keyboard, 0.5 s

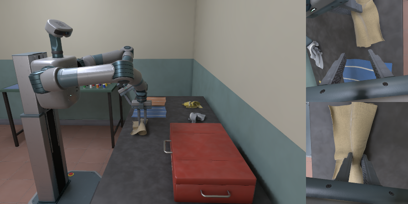R -78 589 1305, 0 100 0, 100 0 -4, 26. L -114 501 1447, 52 84 -12, -85 53 3, 62. Base. Camera 625, 0 31 95, 100 1 0

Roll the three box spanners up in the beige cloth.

R> d8 r42 s26 i1 j11 x12
